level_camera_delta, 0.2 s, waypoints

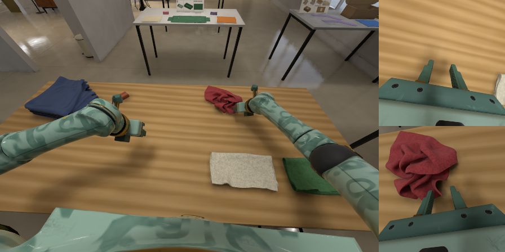R 279 550 536, -8 79 61, 99 0 13, 41. L -203 438 300, 5 91 42, 99 -1 -10, 41. Base. Camera 1422, 0 80 60, 100 0 0

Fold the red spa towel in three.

R500503501500500500500 L500500500 B500500500
